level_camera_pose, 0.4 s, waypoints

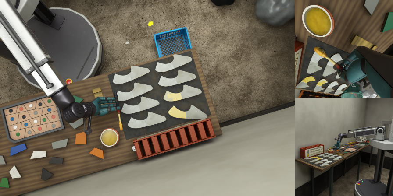R -142 1246 67, 94 33 13, -34 93 16, 6, tips 15 37 121, 21 58 122, 5 56 123, -13 56 119, -27 53 107. Base. Camera 2144, 0 100 9, 100 0 0
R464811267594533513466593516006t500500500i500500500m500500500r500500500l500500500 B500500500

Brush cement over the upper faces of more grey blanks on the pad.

R451814254594533510466592516000t502516493i500492498m500494497r500499500l499500500
